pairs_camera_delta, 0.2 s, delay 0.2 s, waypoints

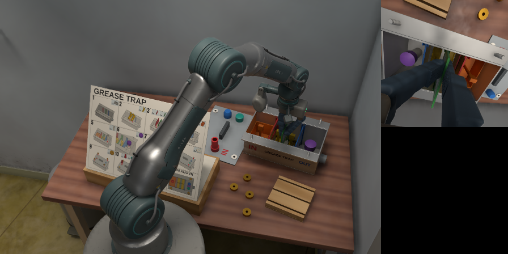R 324 15 1429, 6 69 72, -90 -27 34, 2. Base. Camera 1197, -6 -69 -72

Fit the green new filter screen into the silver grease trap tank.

position x=+2 y=+30 z=+31 rotation rx=+0.3 ry=-0.2 rz=-0.2 grip=-2 | base forward=+1 left=+0 turn_left=+0.0
